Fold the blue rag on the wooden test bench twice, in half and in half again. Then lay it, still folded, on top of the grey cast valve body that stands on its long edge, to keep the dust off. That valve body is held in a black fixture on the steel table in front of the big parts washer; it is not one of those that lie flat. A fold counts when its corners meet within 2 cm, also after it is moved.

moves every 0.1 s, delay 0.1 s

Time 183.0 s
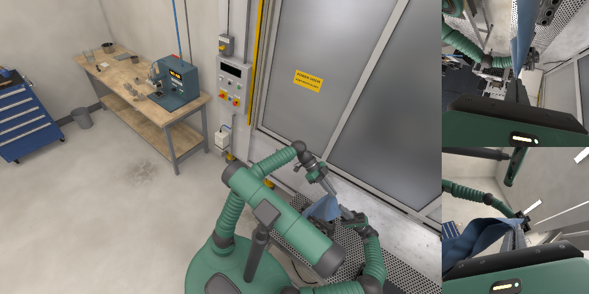C546 R635739384426437524560423480003e644761304 L625722388560556443569500573002e519708390

hold
hold
hold
hold
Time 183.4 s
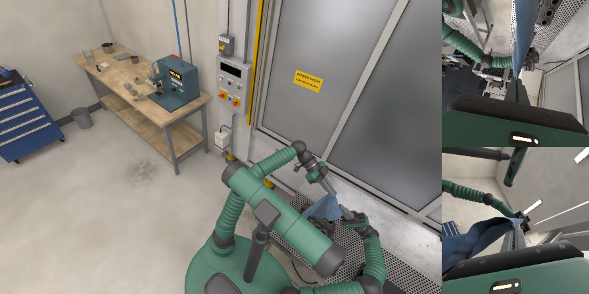C546 R635739383426437524560423480003e644761304 L625722388560556443569500573002e519708390

hold
hold
hold
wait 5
R498499499505505494500 L497501501499500499500
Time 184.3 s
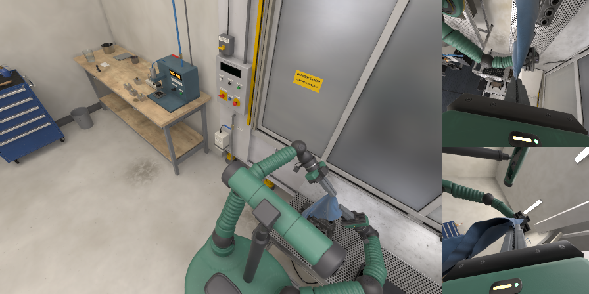C546 R635739383426437524560423480003e644761304 L625722388560556443569500573002e519708390

R498498499510509489500 L496504502497500497500
R498498498513512484500 L495506503495500495500
R497498498515514482500 L494508504494500494500
R497498498517516479500 L494509504494500494500
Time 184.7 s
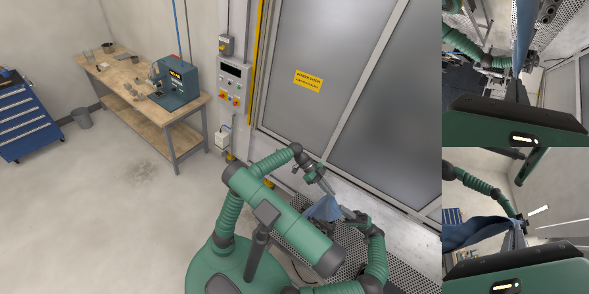C546 R635739383420446526542418460003e644759304 L624724389563550440569500573002e516707390

R498498498519518477500 L494510505494500494500
R499498497521519475500 L494511505493500493500
R498499497521520474500e497486482 L494511505492500492500
R498499497521520474500 L494511505492500492500
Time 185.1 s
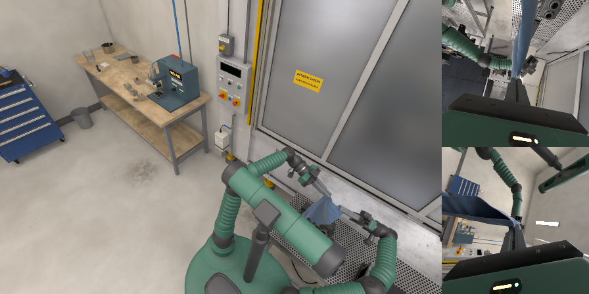C546 R635739382413466535501428431003e643754301 L623729391568537436569500573002e512706390

R498498496522520474500 L494511505493500493500
R498498497521519475500 L494511505493500493500
R498498497520518476500 L494511505493500493500
R498498498519517478500 L494510505493500493500
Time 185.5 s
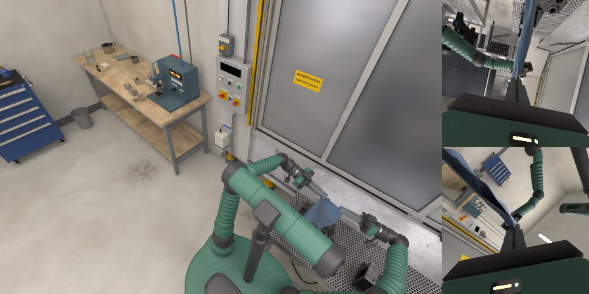C546 R635739381416483552458460419003e640746289 L621734393571522433569500573002e509707392

R498499498517516480500 L495508504494500494500
R498499498514513483500 L496507503495500495500
R499498498511511486500 L496505503496500496500
R499498499507506491500 L496503502
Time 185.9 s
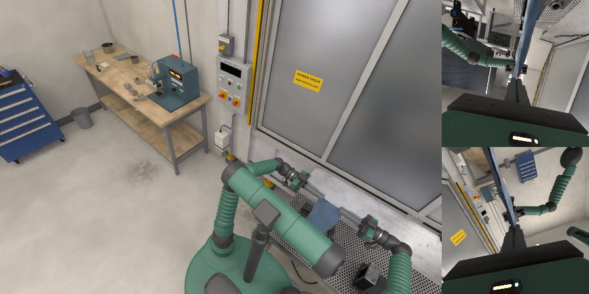C546 R635739380425490566434494425003e634740277 L620738394572510432569500573002e508709397

L497500501
hold
hold
hold
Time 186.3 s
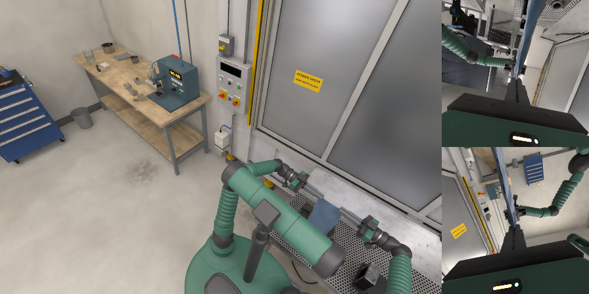C546 R635739380427492568431501427003e633739274 L619739394572509432569500573002e508709398

hold
L497499501
hold
hold
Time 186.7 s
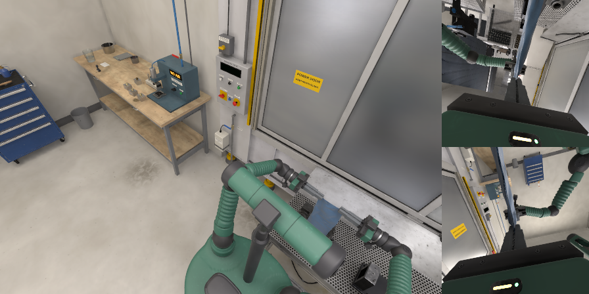C546 R635739380427492568431501427003e633739274 L619739394572509432569500573002e508709398

hold
hold
hold
hold
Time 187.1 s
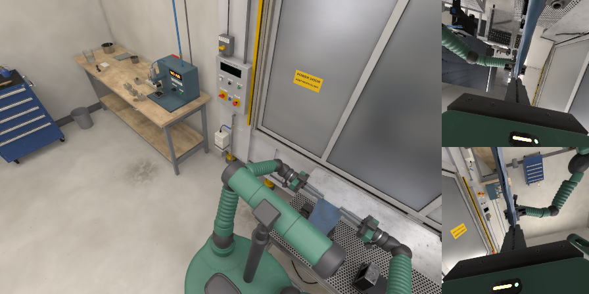C546 R635739380427492568431501427003e633739274 L619739394572509432569500573002e508709398

R503503502 L501504504
R507507506 L506509508
R513507512 L511509514
R517505517 L515506519
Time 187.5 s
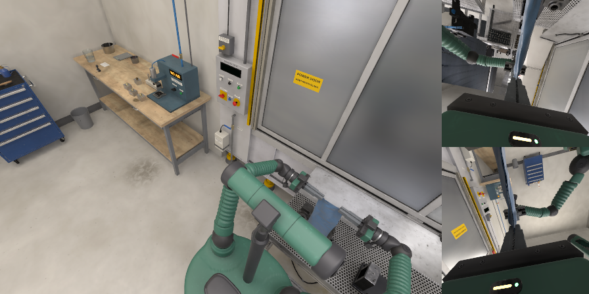C546 R637741382427491568432501427003e634740276 L621742396572509431569500572002e510711401

R520503520 L518504522
R522502522 L520503524
R523504523 L521504526
R524507524500502501500 L522507527
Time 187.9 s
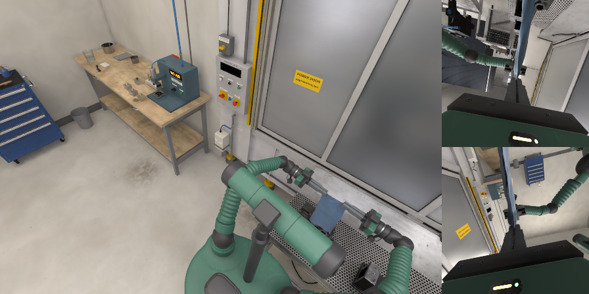C546 R645743391427492568432501427003e639745287 L630744405572509431569500572002e516718409

R525511525500506501500 L523511527
R524514525499510501500 L523514527
R523516522499513500500 L521516525
R521517520500515500500 L519517522
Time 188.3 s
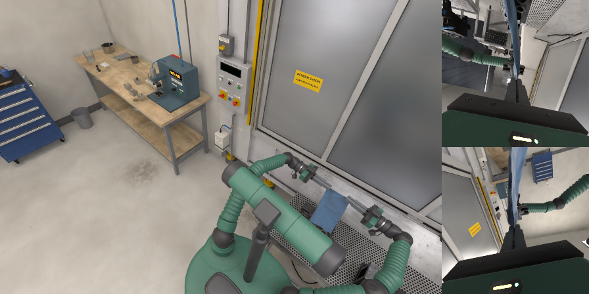C546 R656749402434491574425500433003e642752298 L640749416572509431569500572002e526730417

R517519516500513500500e504510494 L515520518
R512522511500509501500 L510522514
R507526507 L506526509
R503530503500502499500 L501529505501499500500
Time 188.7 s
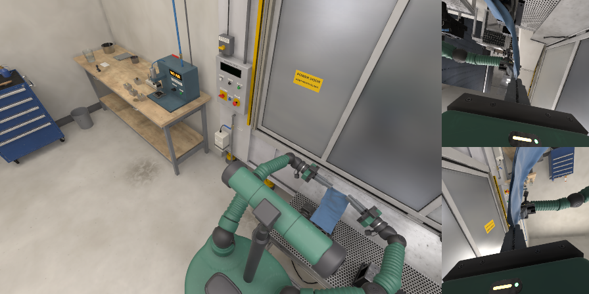C546 R662758408446491583416501446003e643755296 L647758423572509431569500572002e535744421

R498532499502501495500 L496531501505500496500
R493532494504500490500 L491532496509501492500
R486529486507495485500 L485529489513501488500
R480525480510490480500 L478524482517502485500
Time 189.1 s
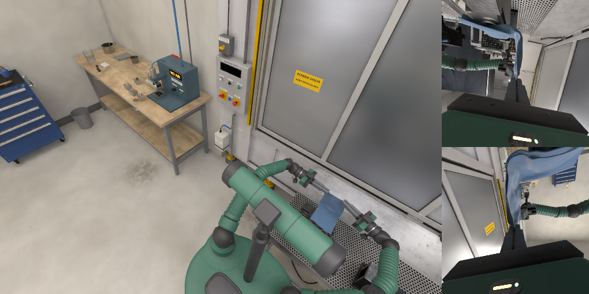C546 R661771407445492583417512446003e645761295 L646772422572508432569488572002e535748423

R474518475515486475500 L472517476522503481500
R471513471519484471500 L469512473526504477500
R471512471521489469500 L469511473528504475500
R472513473522495469500e498504471 L471513474529505474500
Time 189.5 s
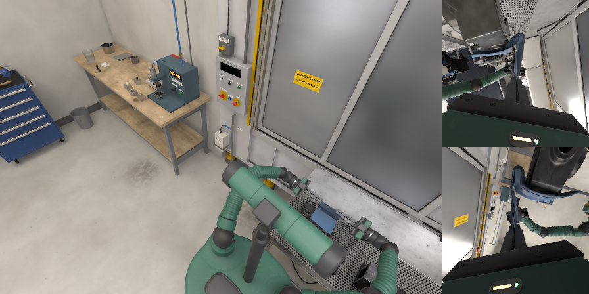C546 R651779397429497571439554441003e646766294 L636780411573509432561447559002e524740425

R475515475523498471500 L474516477528505475500
R480517479520498475500 L478516481524504478500
R488512488512499484500 L487511490515503487500
L494504498
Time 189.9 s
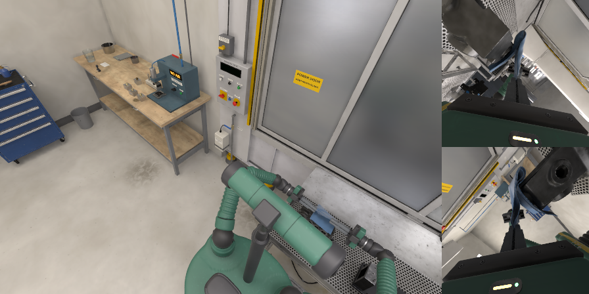C546 R642786388428503569468587463003e645768281 L627786402573510432541414530002e515737426

hold
hold
R495508494509498487500 L495505497509501493500
R493518489518497475500 L493512493517502485500
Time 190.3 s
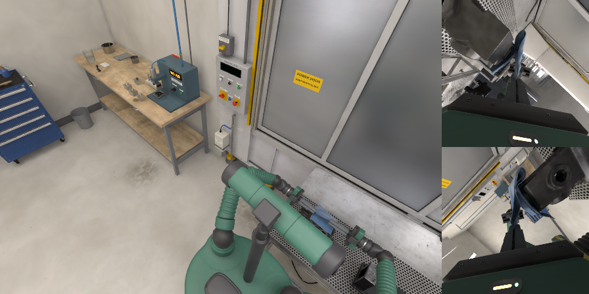C546 R642787387428504569472590465003e644768279 L626787402572511431539412526002e514737426

R493523488524497471500 L493517491520503481500
R494524489526497471500 L494519492520503481500
R496522491525497474500 L495517495518503483500
R497519494522497477500e498528495 L496514497515502486500
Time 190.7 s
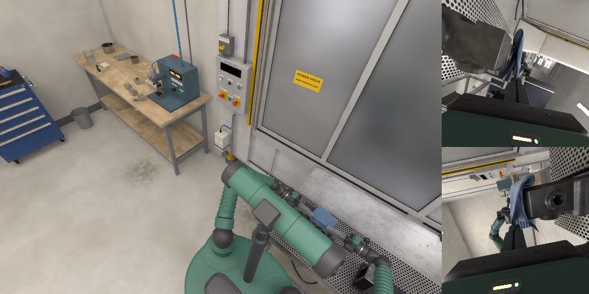C546 R639796383428509569512599500003e644775274 L625795398572512432515401499002e512741429

R498514496517497483500e498522498 L497509499510502491500
R498510497512498488500e499514500 L498504500506501495500
R499505498506499493500e499508500 L498501501
Re500503501
